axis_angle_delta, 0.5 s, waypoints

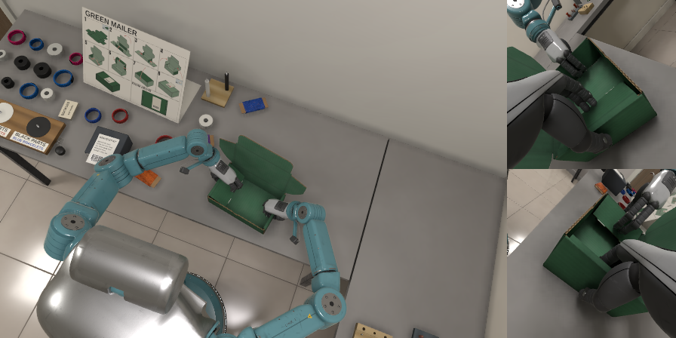R 518 -118 19, 0 0 -100, -4 100 0, 3, tips 15 37 123, 22 54 124, 5 55 121. L 503 80 58, 0 0 -100, -12 99 0, 51, tips 15 -14 124, 21 -80 126, 4 -80 125. Base. Camera 146 -209 1381, 32 17 -93, 58 -81 5

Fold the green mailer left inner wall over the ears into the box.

right position: 0.0 0.0 -0.4; rotation: 0.87 0.48 -0.10 0.1; gripper: 0.0; thumb: 0.7 3.0 -1.4; index: -0.2 -1.8 -0.9; middle: 0.0 -1.4 -0.9
left position: -0.1 0.1 -0.6; rotation: 0.32 0.90 0.28 0.1; gripper: 4.4; thumb: 0.0 -0.5 0.0; index: 0.0 0.5 0.0; middle: 0.0 0.0 0.0
base: 0.0 0.0 0.0
